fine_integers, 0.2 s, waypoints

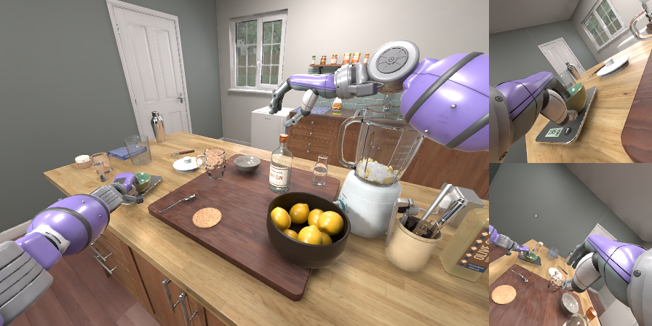R 634 -72 378, 33 46 -83, 47 68 56, 34, tips 15 22 125, 21 71 125, 4 71 125, -12 72 122. L 770 455 54, 56 17 -81, -77 -24 -59, 9, tips 15 -36 123, 21 -60 125, 4 -60 125, -13 -62 121. Head 2 26. Camera 160 3 478, 90 3 -44, 4 -100 0
63410,-7174,37752,8499,27099,8308,3389,1482,2243,12461,2112,7116,12522,413,7150,12533,-1233,7185,12167,76974,45533,5363,-20827,15408,-4967,921,1528,-3582,12328,2118,-6001,12508,419,-6003,12486,-1255,-6179,12086,352,4547

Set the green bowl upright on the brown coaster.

63410,-7173,37753,8502,27098,8308,3404,1501,2257,12464,2108,7080,12519,416,7120,12529,-1230,7149,12163,76978,45517,5369,-20827,15403,-4973,2539,1496,-2625,12470,2119,-6623,12522,439,-6616,12487,-1255,-6646,12147,335,4549
